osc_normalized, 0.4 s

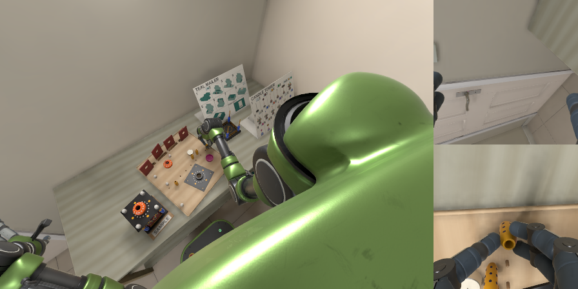R 546 -339 56, -7 -2 -100, -96 -27 7, 10, tips 0 -13 146, 12 12 147, -12 14 147. L 524 427 301, 80 37 -47, -43 -20 -88, 126, tips 0 75 145, 12 -74 147, -12 -74 147. Base. Head -40 57. Camera 87 -44 901, 42 -34 -84, -64 -77 0

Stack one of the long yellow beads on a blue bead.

[0.055, -0.179, 0.256, 0.000, 0.000, 0.000, 1.00, 0.000, 0.040, -0.019, 0.000, -0.019, -0.016, 0.000, -0.002, -0.009, -0.001, 0.002, 0.000, 0.000, 0.000, 0.000, -1.00, 0.000, 0.000, 0.000, 0.000, 0.000, 0.000, 0.000, 0.000, 0.000, 0.000, 0.000, 0.000, 0.000, 0.000]
